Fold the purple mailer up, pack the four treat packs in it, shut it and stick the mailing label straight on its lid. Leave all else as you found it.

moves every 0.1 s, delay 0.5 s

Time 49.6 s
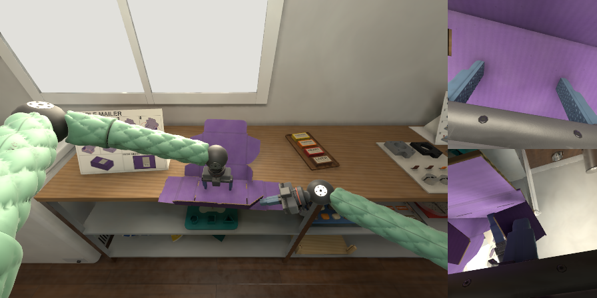C540 R534653354410543506494500400000e674620264 L494663376501599513600500493100e376563354 E500540

R472506483501493500500
R483504487
R497500496 L496512500501501500460
R519491504499502502500 L489495501501501499460
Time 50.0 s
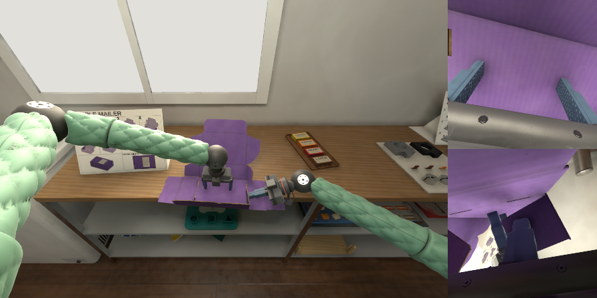C540 R523655359410542498502500400000e666628273 L494663376501599513600500493100e376563353 E500540

R538483509499505504500 L478477502502501497460e475485487
R546479510500506505500 L466471503504502491460
R542476509501506506500 L457478502505504486460
R523469512501507509500e509492488 L450486503506504484460
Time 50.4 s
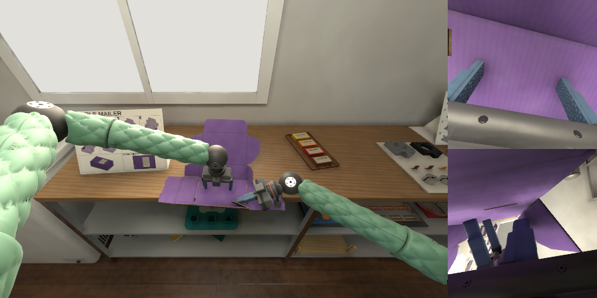C540 R515657355410542491510501400000e660634278 L494663376501599513600500493100e376563353 E500540

R499463515500507511540 L449489506506504483468
R481470517500505510540 L451491507505504483500e447504444
R472481518500504507540 L450492509505503484500e451500443
R465493516500503504540 L452493515504502489500
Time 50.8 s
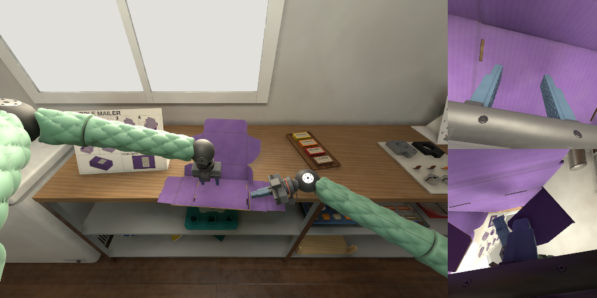C540 R532649358407536498502500400000e669625266 L480654376513598517599488490032e356559340 E500540

R464500513500501502540 L456496520502501494500
R477503506500500500540 L474497514
R492501501500500500538
R501499499
